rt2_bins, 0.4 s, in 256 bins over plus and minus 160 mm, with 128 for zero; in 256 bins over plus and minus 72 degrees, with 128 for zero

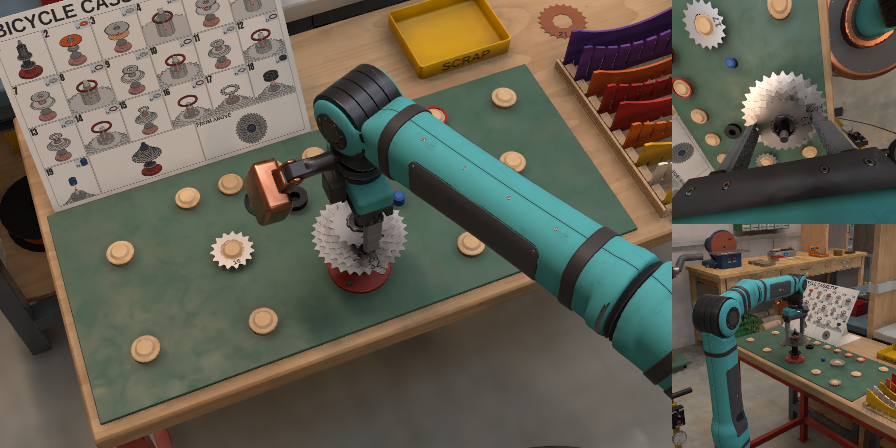R 486 243 129, 0 0 -100, -99 -14 0, 75. Camera -157 408 1143, 53 -11 -84, -24 -97 -2

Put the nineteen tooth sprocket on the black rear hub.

0 128 128 123 128 128 128 104
